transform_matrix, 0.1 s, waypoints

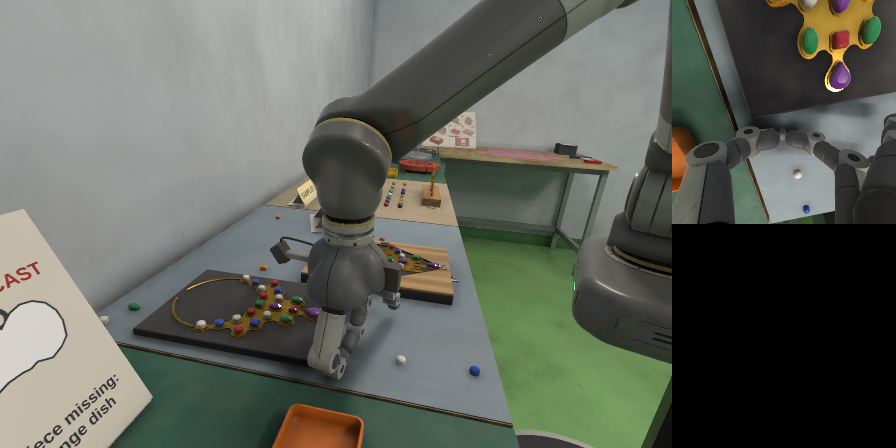R 416 386 807, 1 -9 -100, 14 -99 9, 6, tips 0 -18 159, 30 125 157, 0 12 161, -30 125 157. Base. Camera 217 746 1134, 50 -80 -33, -84 -54 5
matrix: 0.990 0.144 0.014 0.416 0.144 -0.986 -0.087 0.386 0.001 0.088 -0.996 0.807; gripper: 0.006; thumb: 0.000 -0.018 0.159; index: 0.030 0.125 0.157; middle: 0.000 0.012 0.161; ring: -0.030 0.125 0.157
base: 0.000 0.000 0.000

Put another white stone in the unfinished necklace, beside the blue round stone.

matrix: 0.989 0.144 0.014 0.424 0.145 -0.986 -0.087 0.370 0.001 0.089 -0.996 0.814; gripper: 0.000; thumb: 0.000 -0.014 0.156; index: 0.030 0.114 0.165; middle: 0.000 0.005 0.157; ring: -0.030 0.114 0.165
base: 0.000 0.000 0.001
